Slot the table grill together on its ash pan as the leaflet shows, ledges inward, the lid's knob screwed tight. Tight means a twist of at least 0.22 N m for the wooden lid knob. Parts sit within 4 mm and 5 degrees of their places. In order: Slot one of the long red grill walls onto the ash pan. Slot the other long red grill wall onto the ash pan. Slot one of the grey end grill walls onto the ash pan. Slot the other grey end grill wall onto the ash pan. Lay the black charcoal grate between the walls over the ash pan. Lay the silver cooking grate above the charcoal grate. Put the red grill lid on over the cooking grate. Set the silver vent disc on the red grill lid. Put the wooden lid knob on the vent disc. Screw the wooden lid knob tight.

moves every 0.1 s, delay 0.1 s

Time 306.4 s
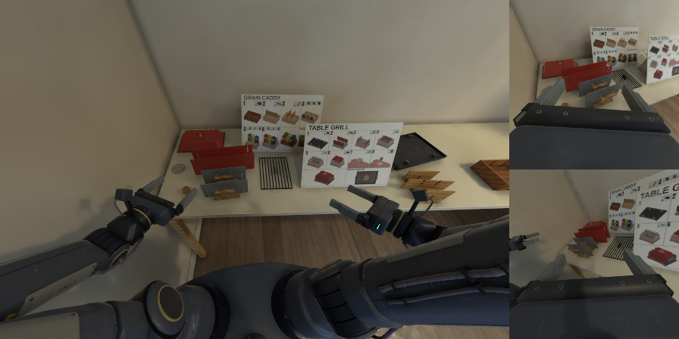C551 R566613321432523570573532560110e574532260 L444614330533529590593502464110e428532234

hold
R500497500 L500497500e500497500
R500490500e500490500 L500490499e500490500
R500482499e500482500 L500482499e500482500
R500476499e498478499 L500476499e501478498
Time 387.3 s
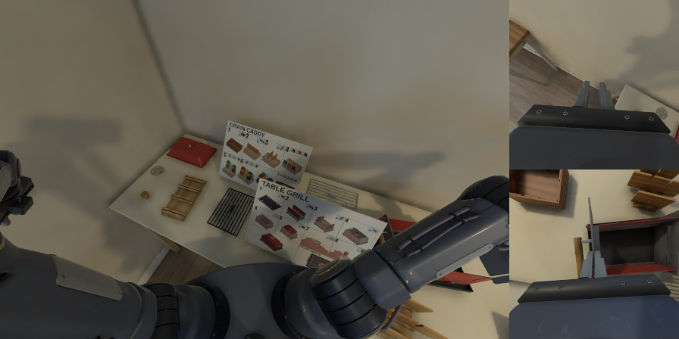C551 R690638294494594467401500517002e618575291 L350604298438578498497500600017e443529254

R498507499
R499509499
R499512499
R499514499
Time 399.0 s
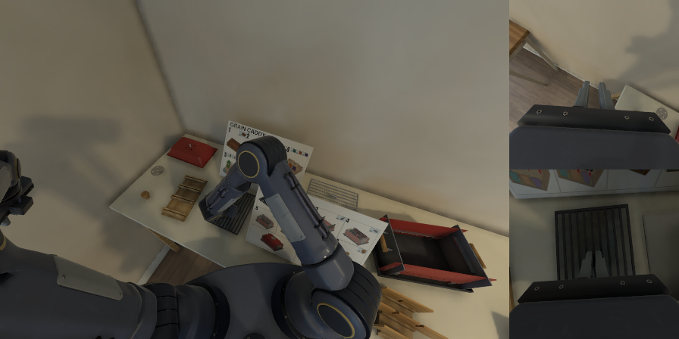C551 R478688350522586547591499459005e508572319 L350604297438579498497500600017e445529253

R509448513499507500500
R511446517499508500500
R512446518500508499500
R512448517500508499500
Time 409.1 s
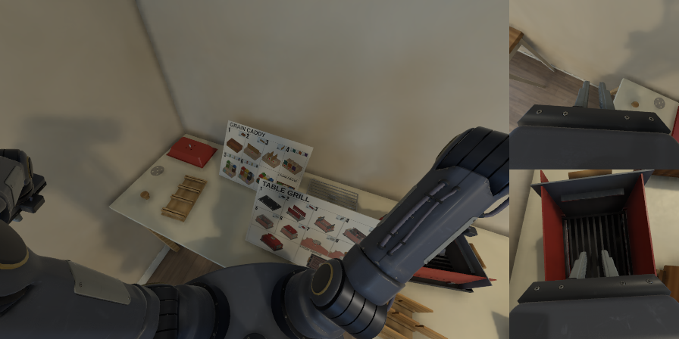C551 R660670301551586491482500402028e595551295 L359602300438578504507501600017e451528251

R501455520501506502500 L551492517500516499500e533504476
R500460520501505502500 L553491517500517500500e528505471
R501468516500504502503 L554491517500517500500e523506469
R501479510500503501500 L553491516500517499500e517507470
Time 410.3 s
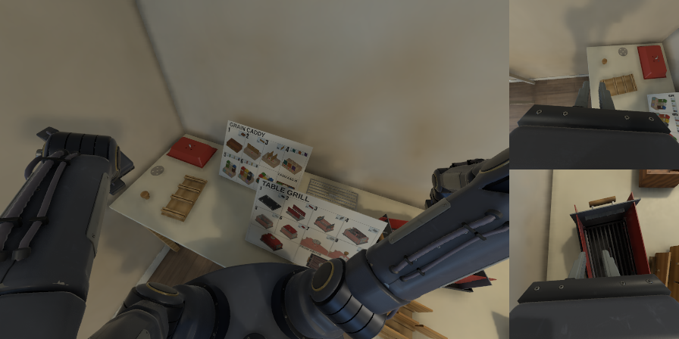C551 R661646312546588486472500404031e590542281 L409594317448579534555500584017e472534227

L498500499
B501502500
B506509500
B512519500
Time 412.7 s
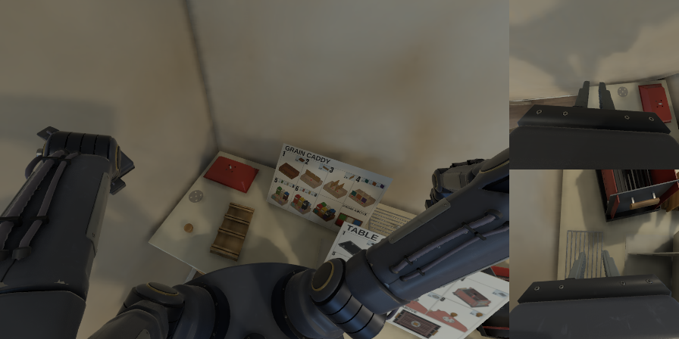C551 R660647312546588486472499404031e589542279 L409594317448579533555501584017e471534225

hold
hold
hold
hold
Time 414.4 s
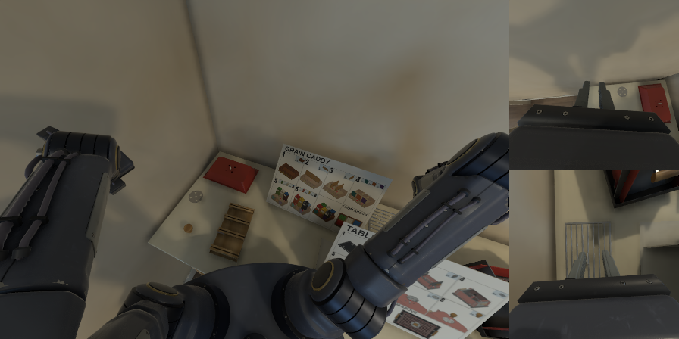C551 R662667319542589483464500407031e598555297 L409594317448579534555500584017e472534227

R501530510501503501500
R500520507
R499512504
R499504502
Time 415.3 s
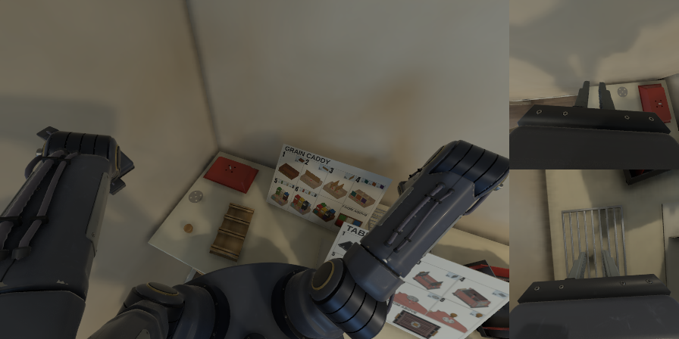C551 R662682325540590483460500408031e603566306 L409594317448579534555500584017e472534227

R499513500
R499518500
R499519500
R500516499
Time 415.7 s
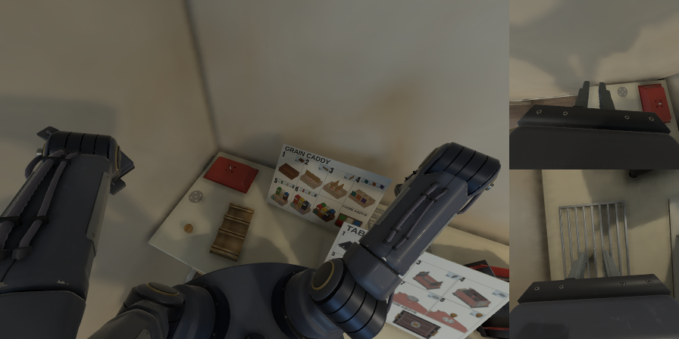C551 R662688325540590482460500408031e604570309 L409594317448579534555500584017e472534227

R500510499
R499505499
hold
hold
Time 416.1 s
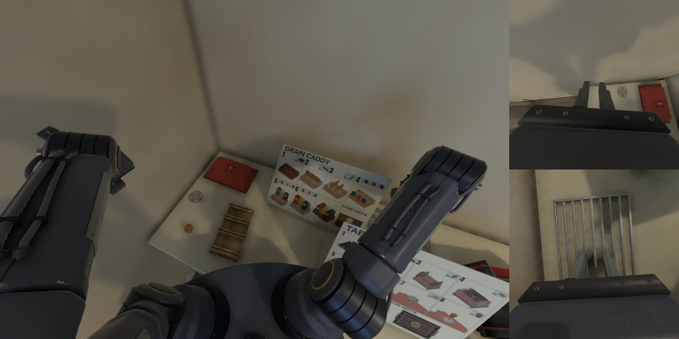C551 R662694325540590482460500408031e604575311 L409594317448579534555500584017e472534227

R499499499500500500469
hold
hold
hold
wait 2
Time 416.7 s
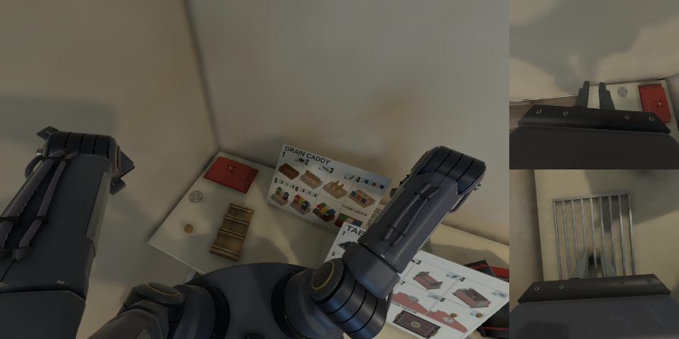C551 R662694325540590482460500408014e605575311 L409594317448579534555500584017e472534227

hold
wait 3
R500493500
R500485500
R503472498500499500500
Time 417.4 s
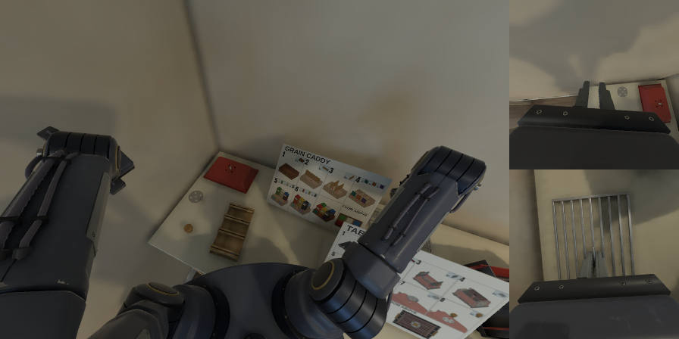C551 R662693325540590482460500408005e604574311 L409594317448579534555501584017e472534227

R507460497500498499500
R514452496500497499500
R519450496500495499500
R524452492500494499500
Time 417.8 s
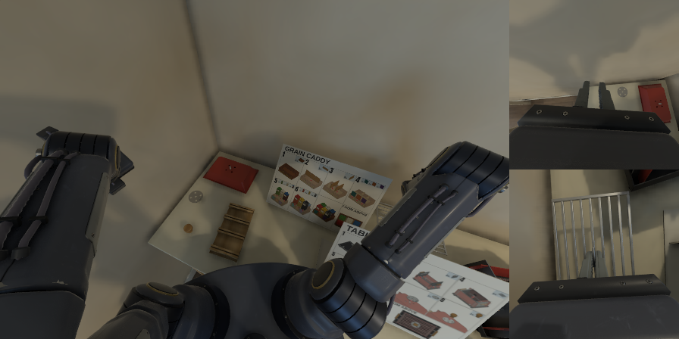C551 R666678325541590484463500407005e603564303 L409594317448579534555500584017e472534227

R528455488500495498500
R531461480500496497500
R532468474500497497500
R534473466500498496500
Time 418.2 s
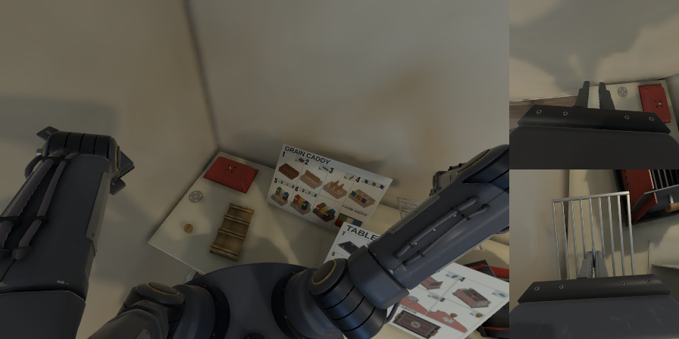C551 R678660320544589487471500404005e604557292 L409594317448579534555501584017e472534227

R535477462500498495500
R533483459
R533486457500499499500
R530491454501499502500
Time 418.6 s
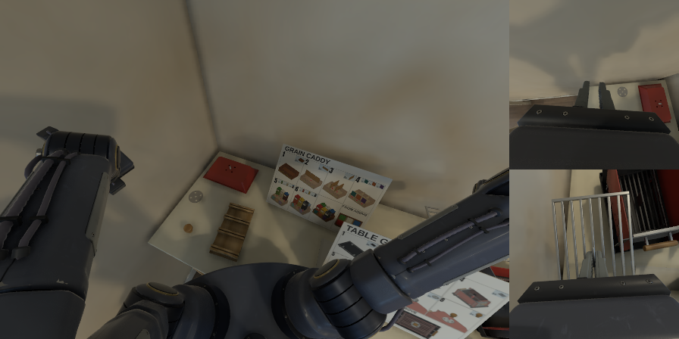C551 R693651304549586488474502404005e606555283 L409594317448579534555500584017e472534227

R526496453502499504500
R525499451503499505500
R525502453503498505500
R526506453501497504500
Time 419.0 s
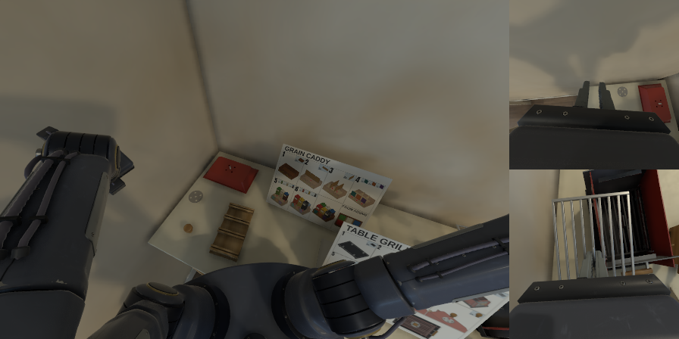C551 R705650285544590491475503403005e613559272 L409594317448579534555500584017e472534228

R527509454499496501500
R526510461498496499500
R523510468497496497500
R516508478498497497500
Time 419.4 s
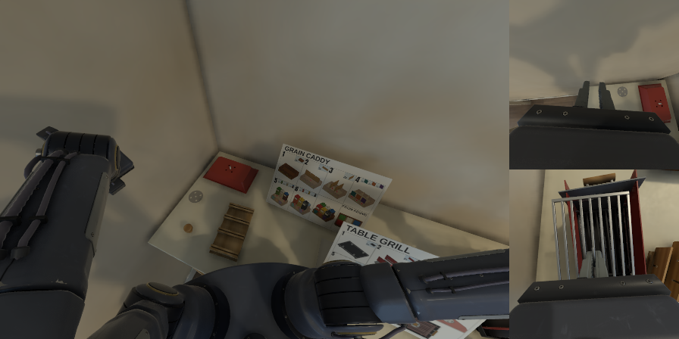C551 R717654266541591493480502402005e622569261 L409594317448579534555500584017e471534228

R509504486498498498500
R503500494
hold
R499497500
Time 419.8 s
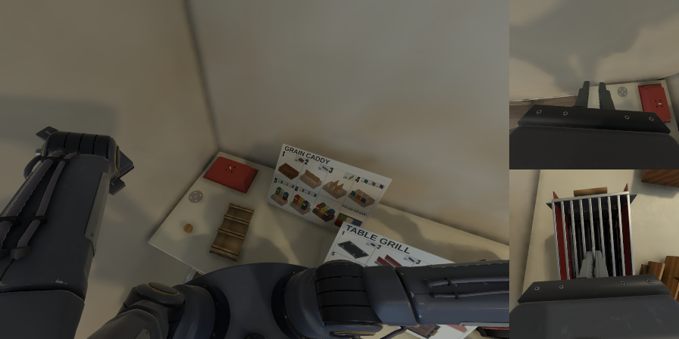C551 R722657259543590492484500401005e624574258 L409594317448579534555500584017e471534228

R499497500
hold
R499499500
R499500500500500499500
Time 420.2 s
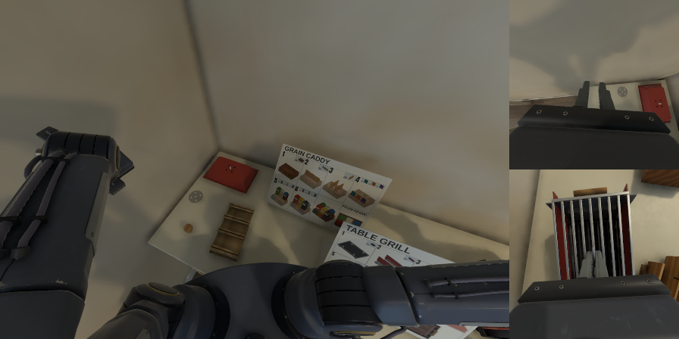C551 R722657259543590492484499401005e625574258 L409594317448579534555500584017e471534228

R499502499
R499503499
R498504499
R498503499
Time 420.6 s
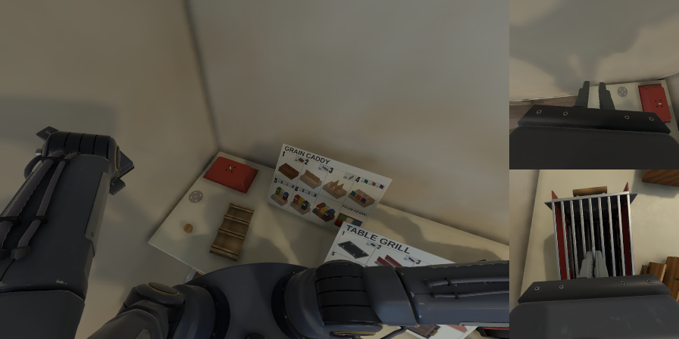C551 R723659259544590492484500401005e625575258 L409594317448579534555500584017e472534228

R498503500
R499503500
R499503500
R499503500
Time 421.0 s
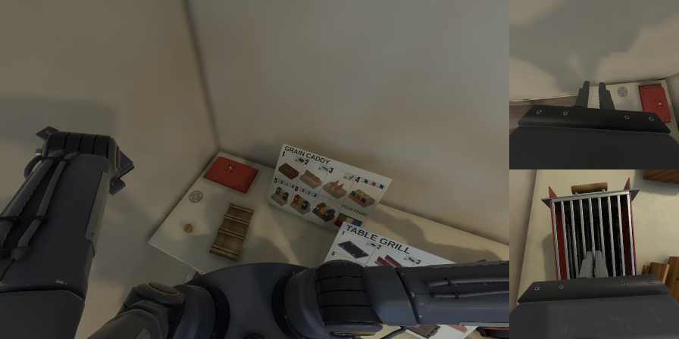C551 R722661259544590492484500401005e625576258 L409594317448579534555500584017e471534228

R499503500
R499503500
R499502500
R498502500
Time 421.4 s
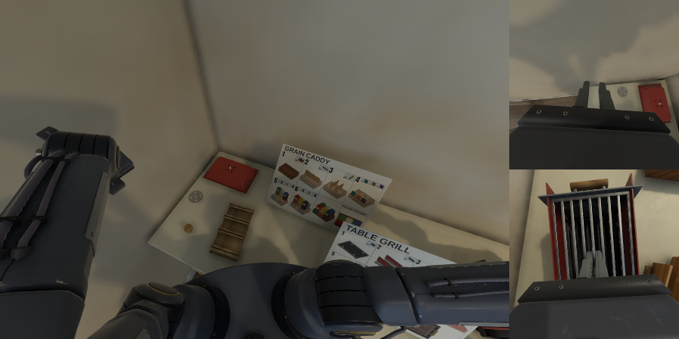C551 R723664258544590492484500401005e626577258 L409594317448579534555500584017e471534228

R498503500
R499503499
R499503499
R499503500
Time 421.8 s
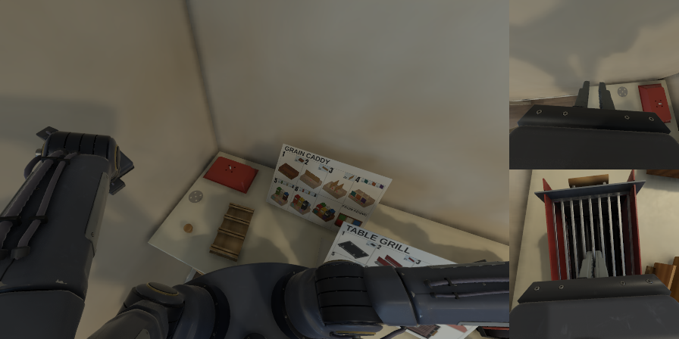C551 R722666258544590492484500401005e627578258 L409594317448579534555500584017e471534228

R498502500
R499501500
hold
R498498500
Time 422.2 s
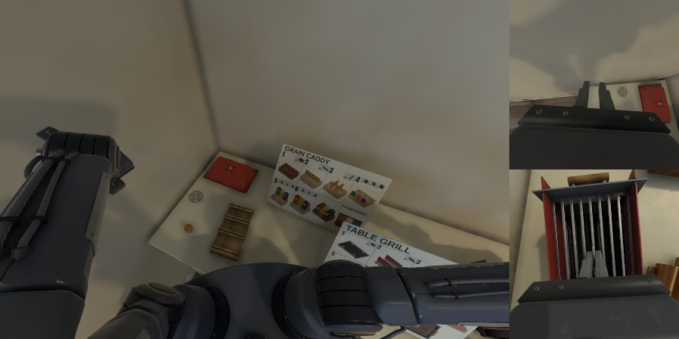C551 R723667258544590493484500401005e627579258 L409594317448579534555500584017e472534228

hold
R499498500
hold
hold
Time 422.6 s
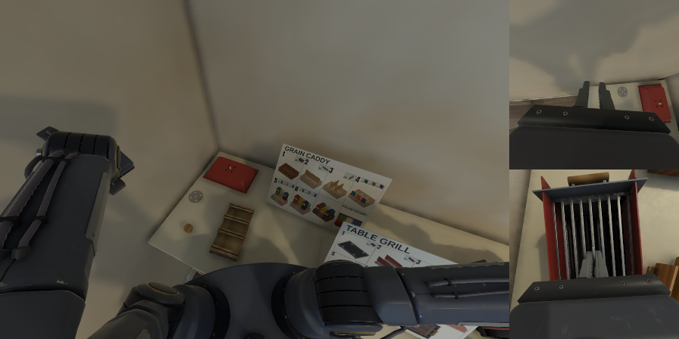C551 R723667259544590493484500401005e627578258 L409594317448579534555500584017e472534228

hold
R499498500500500500519
hold
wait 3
R499499499
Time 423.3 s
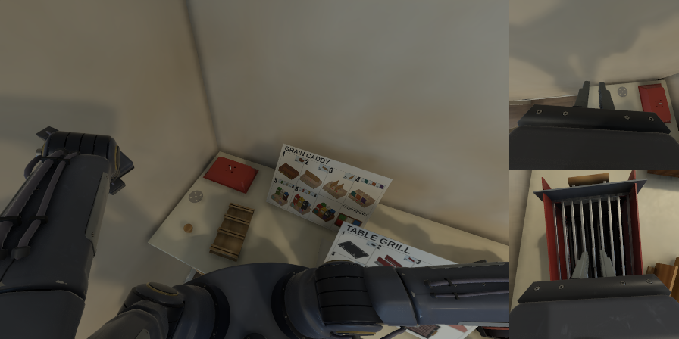C551 R723667259544589493484500401024e627578258 L409594317448579534555500584017e472534228

hold
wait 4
R498499501
hold
hold
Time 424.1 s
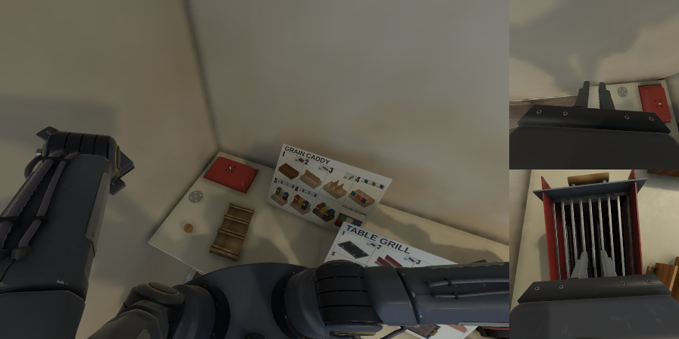C551 R722667259544590493484500401024e627578258 L409594317448579534555500584017e472534228

hold
R498494500
R497488501500502500500
R490483505499506499500
R482481511499511499500
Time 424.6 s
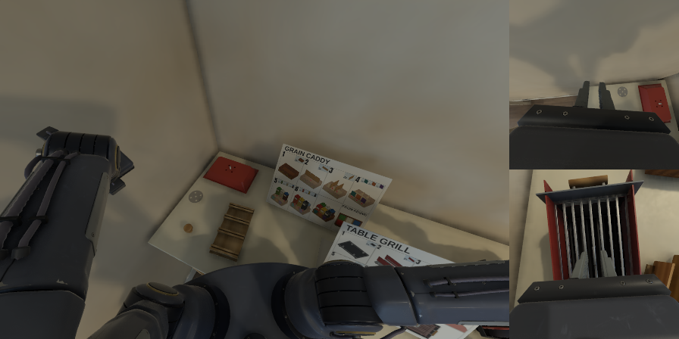C551 R722664259544590491481500402024e626577259 L409594317448579534555500584017e472534228

R471484518498517499500
R461488523498523499500
R456492526497527499500
R454494527497529498503
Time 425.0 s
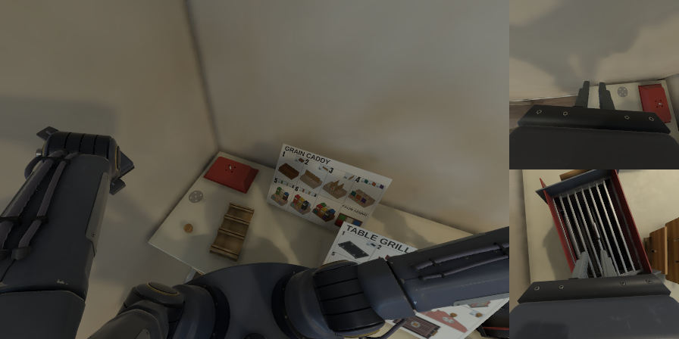C551 R708658267541588477455498411024e619566271 L409594317448579534555500584017e472534228

R453495528497529498500
R452495527497529498500
R450495528496529498500
R450495528496529498500
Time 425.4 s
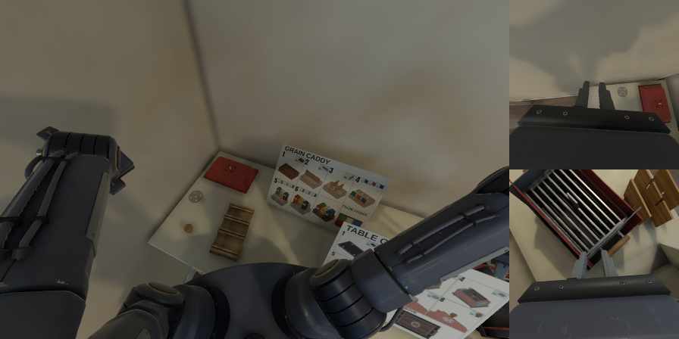C551 R688656279530586458422497438027e610560287 L409594317448579534555500584017e472534227

R449495527498527498500
R449496523499524498500
R447496521501522498500
R445496520502520497500
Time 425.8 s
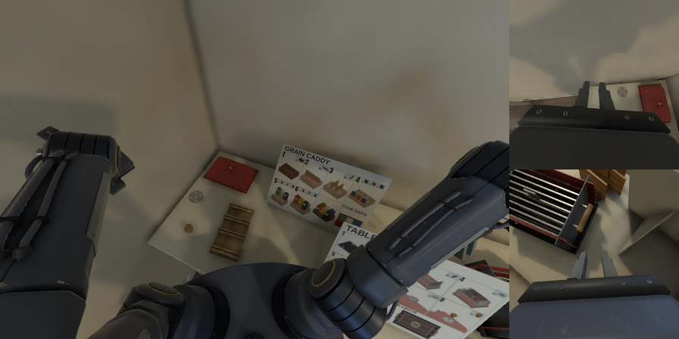C551 R667654290515584448404499471027e602557295 L409594317448579534555500584017e472534227

R445496519502519497500
R445496518503518498500
R446496518503518498500
R446496518503518498503
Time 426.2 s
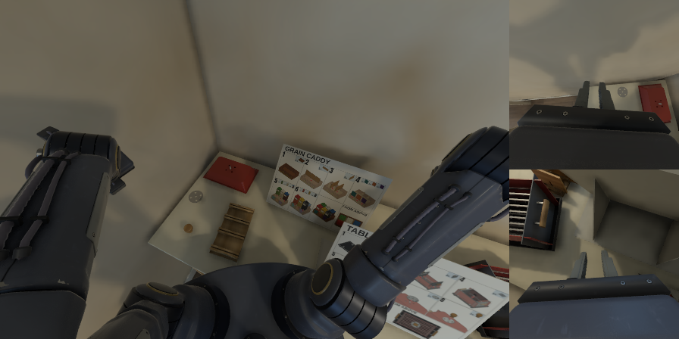C551 R644653298505585448400505499027e594551296 L409594317448579534555501584017e472534227

R444496519503518498500
R445496518504518499500
R446496518504518499500
R447496518504518499500
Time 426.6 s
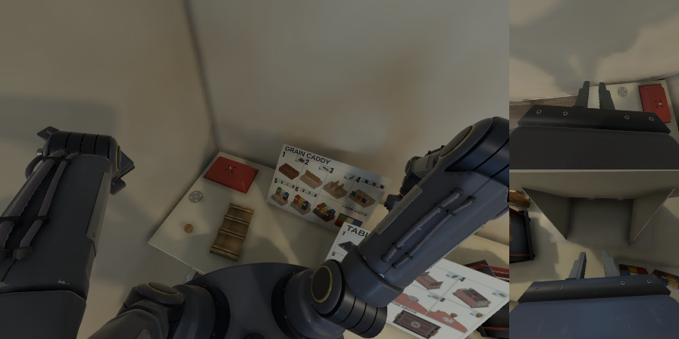C551 R620651307494588453404508526030e587545293 L409594317448579534555501584017e472534227

R446497520504518499500
R446498522503518500500
R448500523503517501500
R448502525503518502500
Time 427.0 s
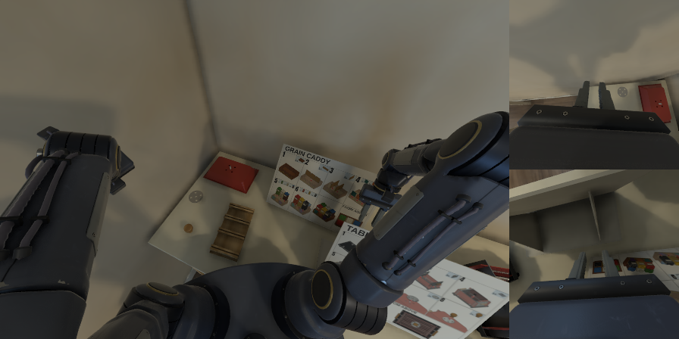C551 R597650316484590460414507551030e582541291 L409594317448579534555500584017e472534227

R449503526502518503500
R449503528502518503500
R450503528503518503500
R450504527503518503500
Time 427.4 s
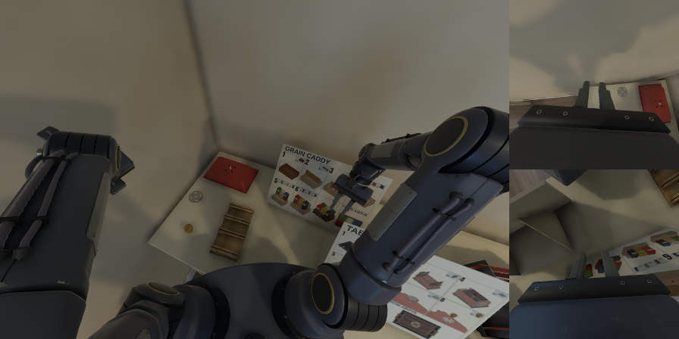C551 R575652327472591469431503572030e578541294 L409594317448579534555500584017e472534227

R450504527502518503500
R449504529502518503500
R450504529503518502500
R450503529503518503500
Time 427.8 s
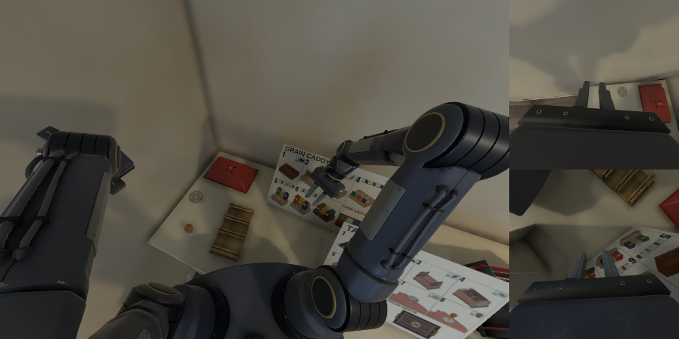C551 R554654339462590480452499588030e574542298 L409594317448579534555500584017e472534227

R450503528503518503500
R450503529503518503503
R450503529503518503500
R452503529503518503500
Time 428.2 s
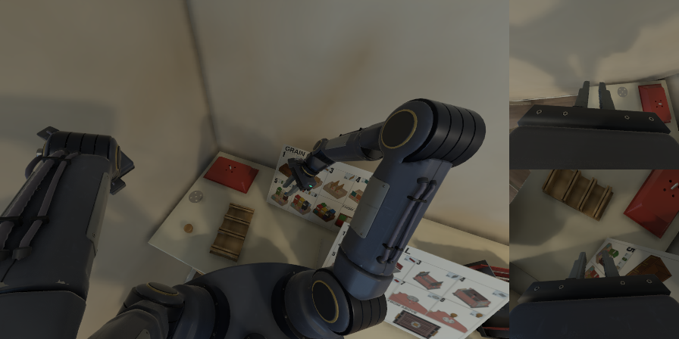C551 R532655352455589494477495597030e567543304 L409594317448579534555500584017e472534227

R451503529503518503500
R452504529503518503503
R454505530502518503500
R456507532501517503500
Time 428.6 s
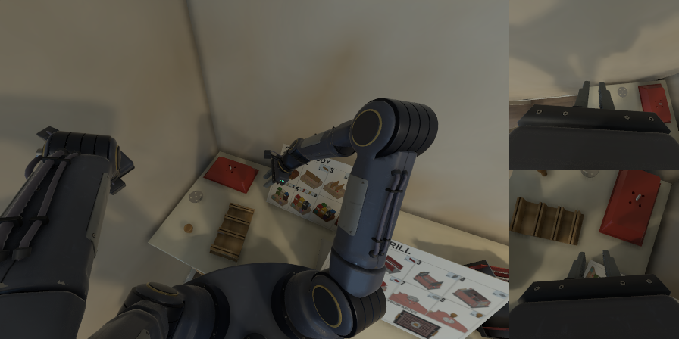C551 R511657364451587509504492600033e558546310 L409594317448579534555500584017e473534227

R457509535501517503500
R460512537501517503500
R462513537500517503500
R463514538500516503500
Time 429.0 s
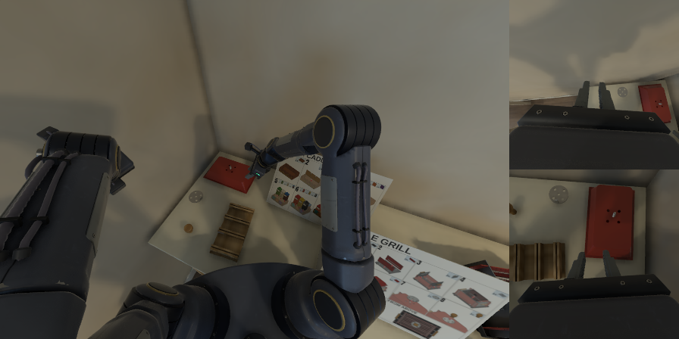C551 R493662379452585521530494595033e545553318 L409594317448579534555500584017e473534227

R462515539499517503500
R464515539499517503500
R467513535500515503500
R473511530500513502500
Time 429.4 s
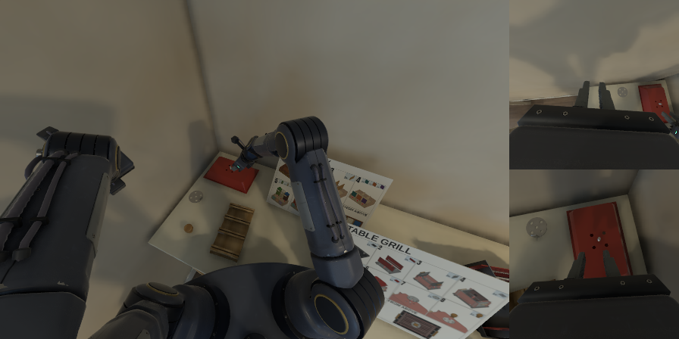C551 R477669395454584530552498585033e528564324 L409594317448579534555500584017e473534227

R480508522500509501500
R488504513501505501500
R496501506
R500499502501501500500
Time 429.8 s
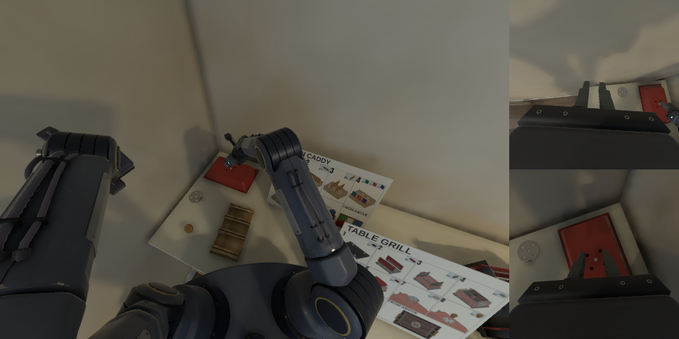C551 R469672403456583535562500578033e517573325 L409594317448579534555500584017e473534227

hold
hold
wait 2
R502500499
R503500499
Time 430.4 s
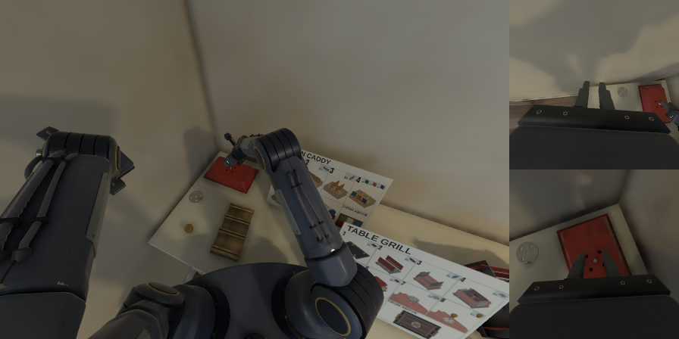C551 R469672404457583535562499578033e516574325 L409594317448579534555500584017e473534227

hold
hold
hold
R501502498
R501506498
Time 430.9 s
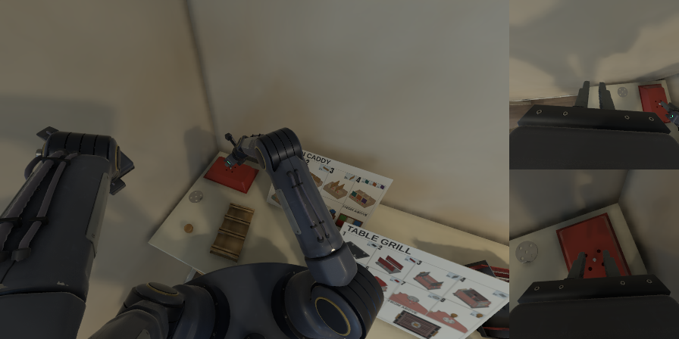C551 R470672404457583535562499578033e516574325 L409594317448579534555500584017e473534227

R502511498499500500500
R502514498
R501515498500500501500
R500513499
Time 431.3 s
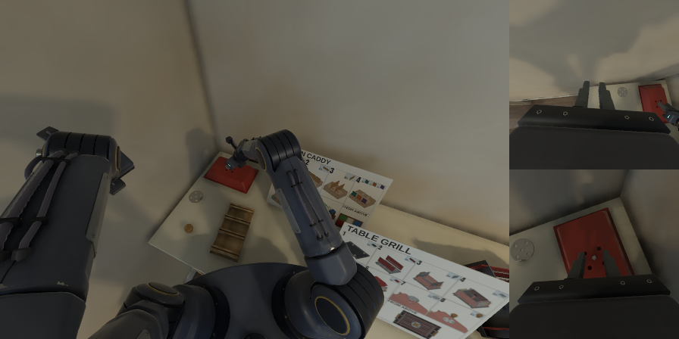C551 R470677403457583535562500578033e517576327 L409594317448579534555500584017e473534227

R501508499
R501504499
hold
hold
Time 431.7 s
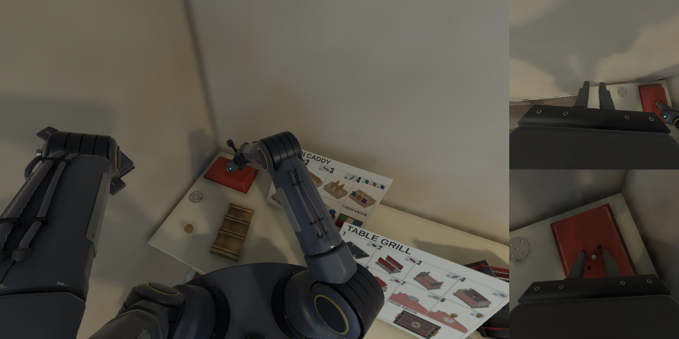C551 R470681403456583535562500578033e518579329 L409594317448579534555500584017e473534227

R500499499500500500467
hold
hold
hold
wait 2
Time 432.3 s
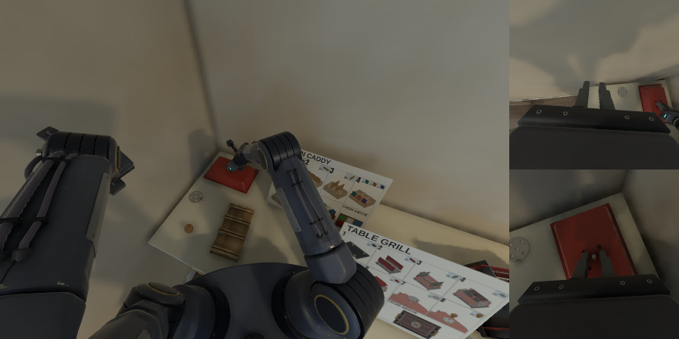C551 R470681403456583535562500578013e518579329 L409594317448579534555500584017e473534227

hold
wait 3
R501493499
R501486498500499500500
R503473495500496500500
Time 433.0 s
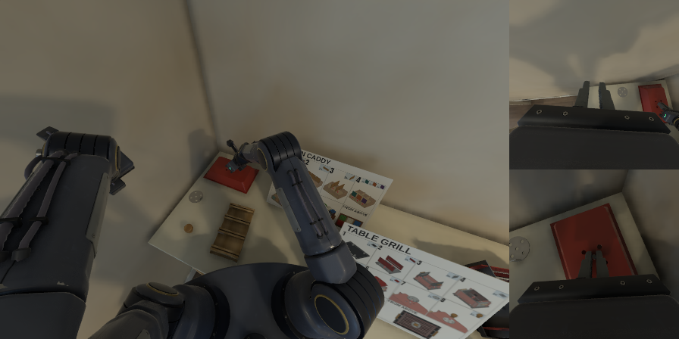C551 R471681403456583534562500578007e518579329 L409594317448579534555500584017e473534227

R507464488500491500500
R512459478500485501500
R516457470499478501500
R520459465498474500500
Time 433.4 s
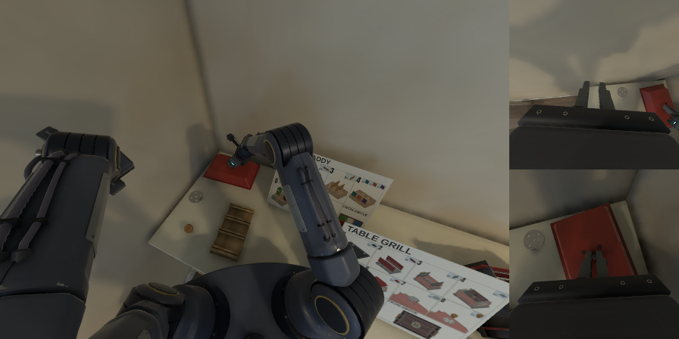C551 R473668397452583528551501586007e524568325 L409594316448579534555500584017e473534227

R522459461498471500500
R523461459498471500500
R523462460498471501500
R523460460497470501500
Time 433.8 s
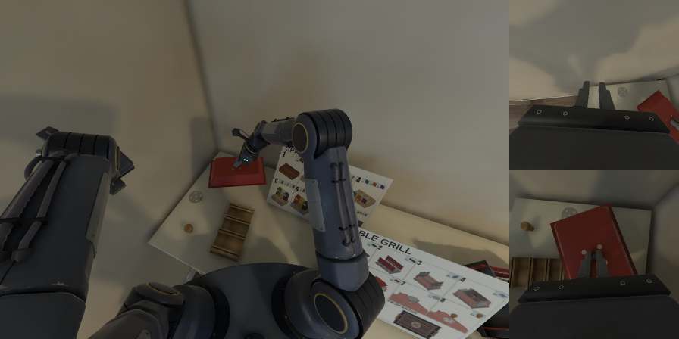C551 R482651382446584504513503599007e537556320 L409594317448579534555500584017e473534227

R524461461497471501500
R525460459497471502500
R525462460497471502500
R529464462498471502500
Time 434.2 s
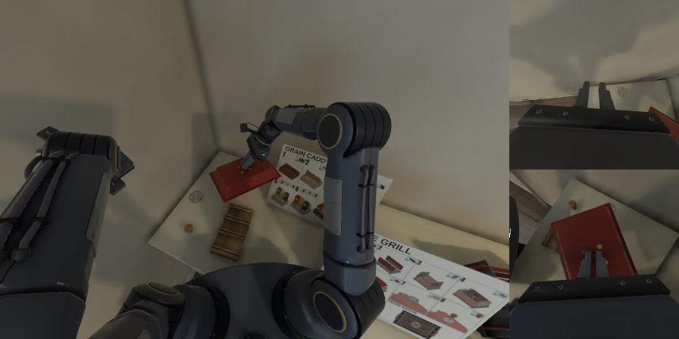C551 R493635365449583478470507595007e546548313 L409594317448579534555500584017e473534227

R534468466499473501500
R541473469499474501500
R547477472500475501500
R550481476500476500500
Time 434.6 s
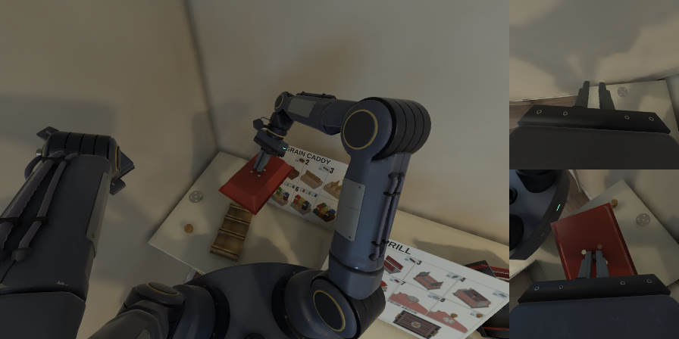C551 R507622350462582458434508575007e554543307 L409594317448579534555500584017e473534227

R553483477500476500500
R553484479501477500500
R554483479501477500500
R555483478501476500500
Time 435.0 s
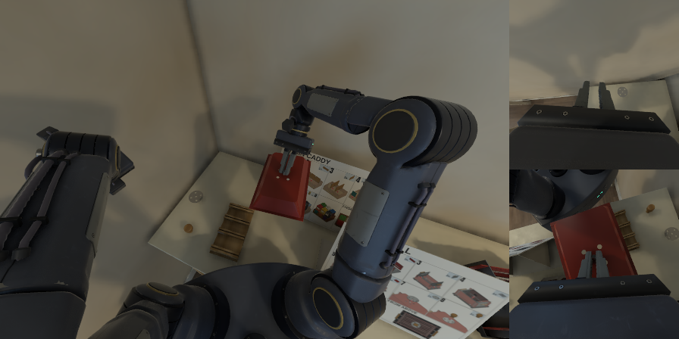C551 R529615341478583448413507548007e562540300 L409594317448579534555500584017e472534227

R554483478501476500500
R554483479500476500500
R554483480500477499500
R554483480500477499500
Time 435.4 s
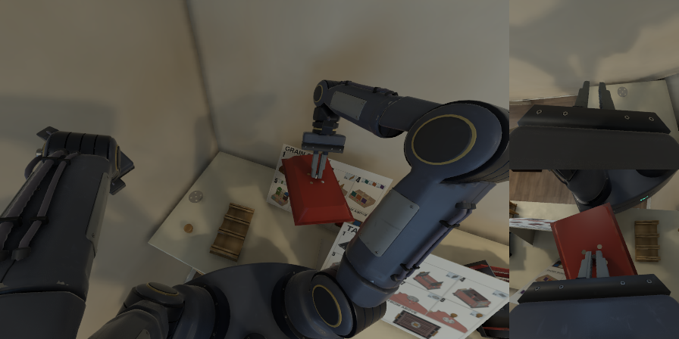C551 R553608333497584445401506515007e569537291 L409594317448579534555500584017e472534227

R554483480500477498500
R555482480500476498500
R555482480501476498500
R553483481501477497500
